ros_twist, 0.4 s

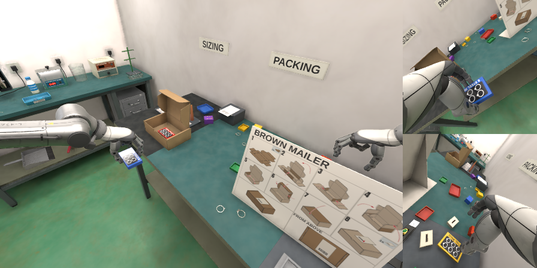R 668 -441 989, 2 1 -100, 69 72 3, 75, tips 11 5 134, 25 97 136, 7 97 135, -11 43 71. L 596 355 962, 2 -1 -100, -75 66 -2, 51, tips 13 -16 134, 26 -83 135, 7 -83 135, -11 -47 60. Base. Head 9 37. Camera 141 13 1447, 79 12 -60, 15 -99 0

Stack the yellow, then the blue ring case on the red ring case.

right_twist: {linear: {x: 0.033, y: -0.046, z: -0.189}, angular: {x: 0.00, y: 0.01, z: -0.39}}
right_gripper: {position: 0.075}
right_thumb: {thumb_x: 0.000, thumb_y: 0.000, thumb_z: 0.000}
right_index: {index_x: 0.000, index_y: 0.000, index_z: 0.000}
right_middle: {middle_x: 0.000, middle_y: 0.000, middle_z: 0.000}
right_ring: {ring_x: 0.000, ring_y: 0.000, ring_z: 0.000}
left_twist: {linear: {x: 0.000, y: 0.000, z: 0.000}, angular: {x: 0.00, y: 0.00, z: 0.00}}
left_gripper: {position: 0.036}
left_thumb: {thumb_x: 0.000, thumb_y: 0.000, thumb_z: 0.000}
left_index: {index_x: 0.000, index_y: 0.000, index_z: 0.000}
left_middle: {middle_x: 0.000, middle_y: 0.000, middle_z: 0.000}
left_ring: {ring_x: 0.000, ring_y: 0.000, ring_z: 0.000}
cmd_vel: {linear: {x: 0.000, y: 0.000}, angular: {z: 0.000}}
head: {pan: 0.00, tilt: 0.00}
